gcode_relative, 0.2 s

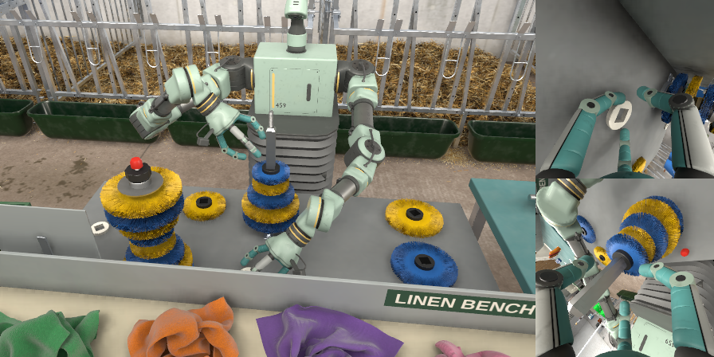R 474 -97 252, 1 65 -76, -87 -38 -33, 79, tips 0 -56 147, 27 16 146, -48 28 146. L 725 -60 20, 34 -64 -69, 69 -33 64, 56, tips 0 28 146, 7 -4 147, -63 -36 147. Base. Camera 1411 49 807, -82 -9 -57, -11 99 0

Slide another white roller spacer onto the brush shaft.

T1 G91 G1 X0.0 Y0.0 Z0.0 A0.0 B0.0 C0.0 S79.3
T2 G91 G1 X0.7 Y-1.0 Z-1.1 A0.0 B0.0 C0.0 S56.3
